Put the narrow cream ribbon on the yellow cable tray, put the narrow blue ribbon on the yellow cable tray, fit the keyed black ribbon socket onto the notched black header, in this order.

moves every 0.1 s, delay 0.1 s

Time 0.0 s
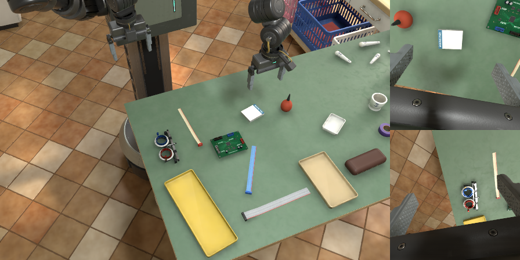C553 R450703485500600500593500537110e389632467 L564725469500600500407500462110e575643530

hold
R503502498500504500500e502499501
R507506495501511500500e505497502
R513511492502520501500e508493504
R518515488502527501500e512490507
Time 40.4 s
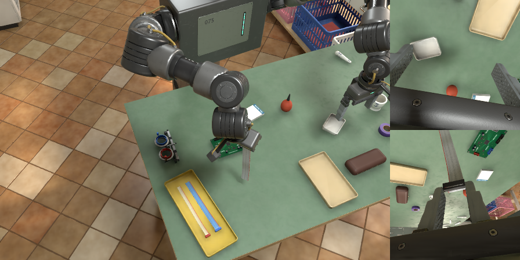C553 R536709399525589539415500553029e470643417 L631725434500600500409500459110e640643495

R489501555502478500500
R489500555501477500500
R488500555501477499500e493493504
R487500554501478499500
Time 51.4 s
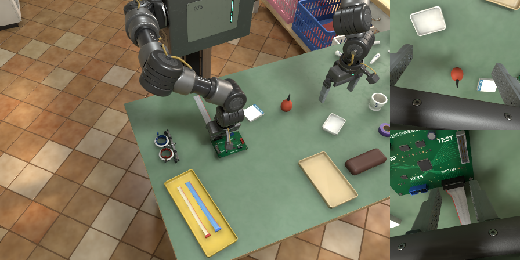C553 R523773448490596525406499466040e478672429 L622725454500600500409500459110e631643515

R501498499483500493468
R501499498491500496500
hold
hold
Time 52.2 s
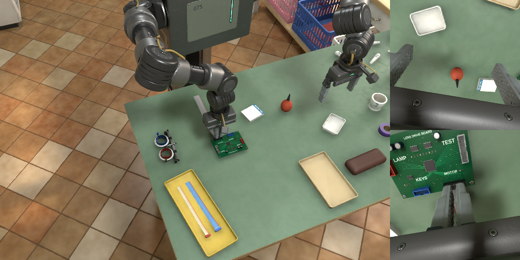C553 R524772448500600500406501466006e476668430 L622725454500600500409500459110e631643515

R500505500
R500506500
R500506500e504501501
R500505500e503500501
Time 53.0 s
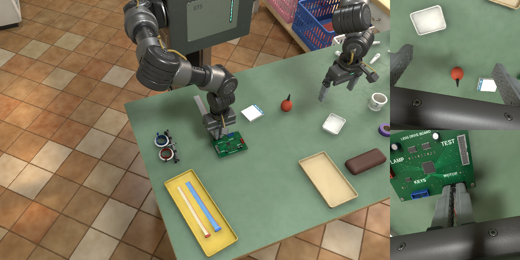C553 R524774448500600500406500466006e477669430 L622725454500600500409500459110e631643515

R500514500
hold
hold
hold
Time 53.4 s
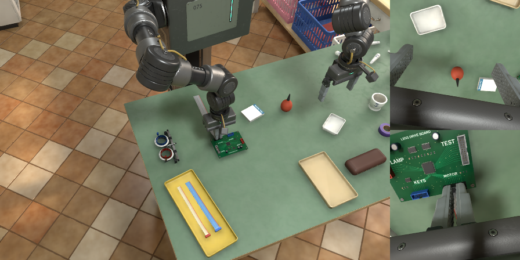C553 R524775448500600499406500466006e477670430 L622725455500600500409500459110e631643515

R500508500
R500503500
R500499500
R500496500500500500534
R500495501
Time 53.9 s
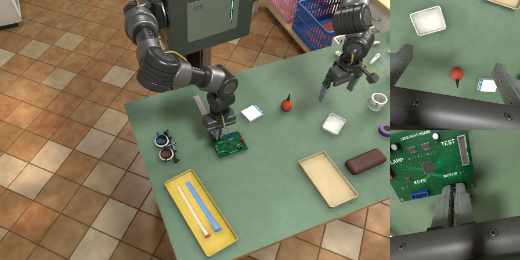C553 R524775448500600500406500466006e477670430 L622726454500600500409500459110e631643515

hold
hold
hold
hold
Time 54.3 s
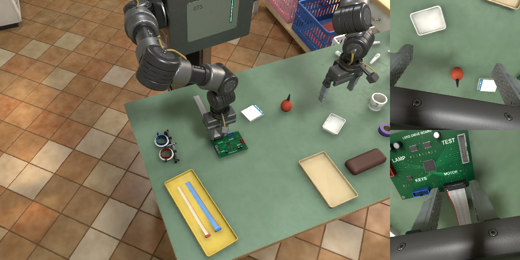C553 R524773448500600500406500466040e477669430 L622725454500600500409500459110e631643515

hold
hold
R499504500
R499507499501500500503
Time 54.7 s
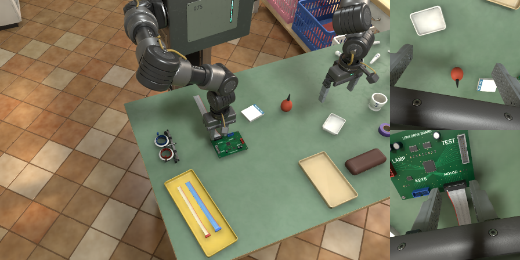C553 R524773448500600500406500466040e477669430 L622725454500600500409500459110e631643515

R500506499
R500502500500500500500
hold
hold
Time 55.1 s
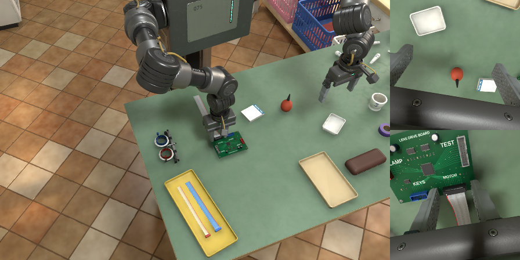C553 R524775447500600500406500466043e477670429 L622725454500600500409500459110e631643515

hold
R500500500500500500460
R500500500500500500460
R500500500500500500460
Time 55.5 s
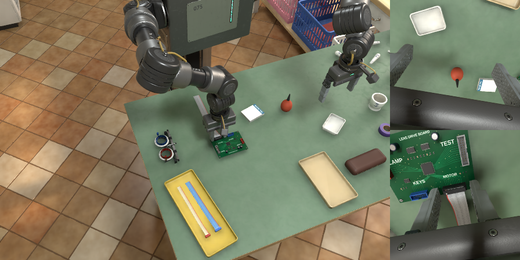C553 R524775448500600500406500466033e477670429 L622725454500600500409500459110e631643515

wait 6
R500499500
R500498500
R500497500
hold
R500496500
hold
hold
R500498500
R500499500500500500515
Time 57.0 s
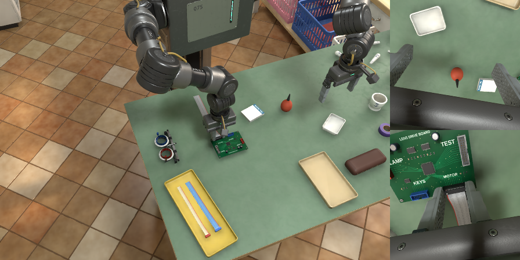C553 R524775448500600501406500466029e477670429 L622725454500600500409500459110e631643515

hold
hold
R499500500
R499499500500500500511
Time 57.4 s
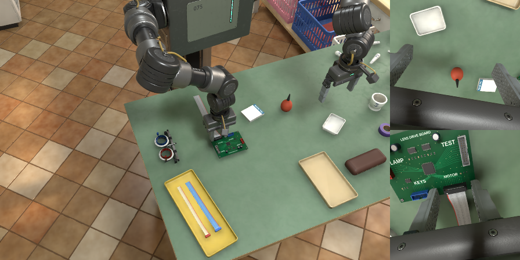C553 R524775448500600501406500466044e477670429 L622725454500600500409500459110e631643515

R499488501
R500474501500500500518
R500459500e492466508
R500450500500500500515
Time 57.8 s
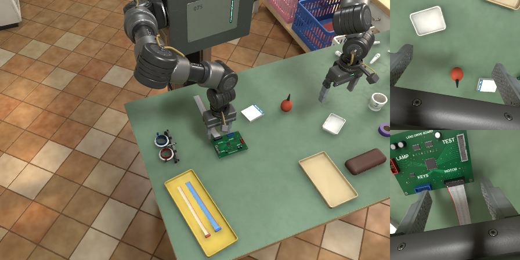C553 R524768448500600500406500466073e475666430 L622725454500600500409500459110e631643515

R500453501
R500465501
R500481500
R500494499
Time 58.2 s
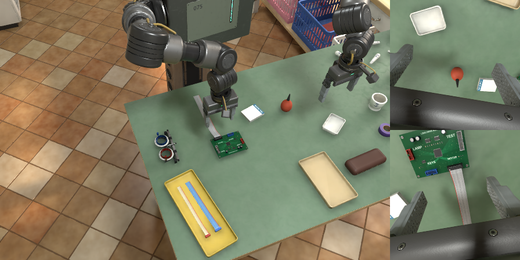C553 R524750448500600500406501466083e471652434 L622725454500600500409500459110e631643515

hold
hold
hold
hold
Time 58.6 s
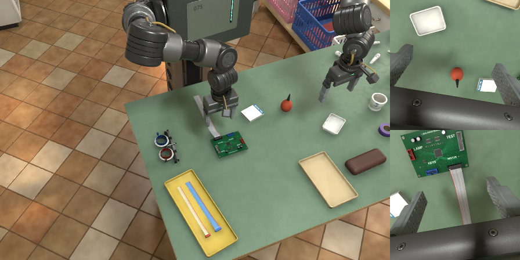C553 R524750447500600501406500466083e470651435 L622725454500600500409500459110e631643515

hold
hold
hold
hold
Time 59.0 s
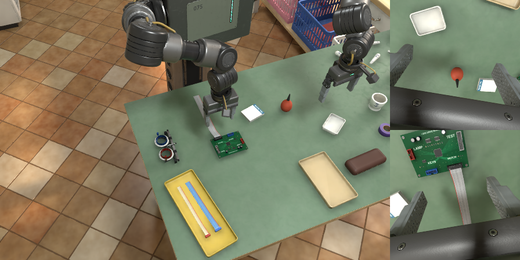C553 R524750448500600501406500466083e470651435 L622725454500600500409500459110e631643515

hold
hold
hold
hold
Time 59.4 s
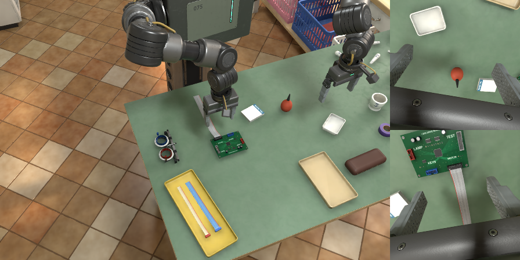C553 R524750448500600501406500466083e470651435 L622725454500600500409500459110e631643515

done
